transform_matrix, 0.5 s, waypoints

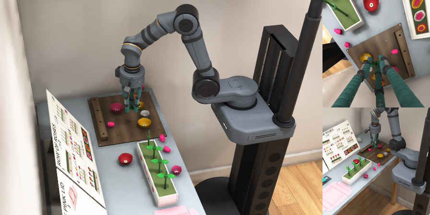R 498 -104 127, 1 -1 -100, 95 30 0, 27. Base. Camera 821 1331 1332, -23 -74 -63, -96 27 5
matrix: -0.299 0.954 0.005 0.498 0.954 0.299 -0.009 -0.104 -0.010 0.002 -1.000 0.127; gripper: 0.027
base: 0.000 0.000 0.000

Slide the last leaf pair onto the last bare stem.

matrix: -0.209 0.978 -0.006 0.469 0.978 0.209 -0.002 0.074 0.000 -0.006 -1.000 0.179; gripper: 0.022
